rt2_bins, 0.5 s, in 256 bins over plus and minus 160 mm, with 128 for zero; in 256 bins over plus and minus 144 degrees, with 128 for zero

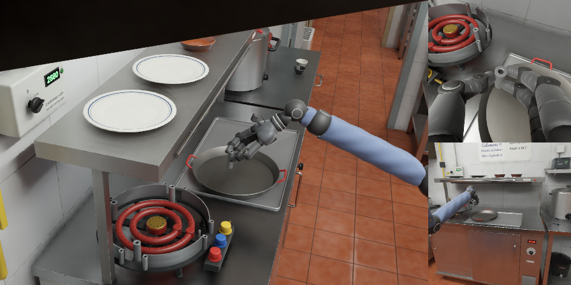R 975 -712 177, 74 -18 -65, -25 -97 -2, 12, tips 0 -18 176, 15 19 178, -15 15 177. Base. Camera 1601 566 1070, -34 -79 -51, -93 36 5

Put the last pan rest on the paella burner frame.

0 197 204 125 128 124 139 255 128 128 128 128 127 128 128 129 129 128 128 128
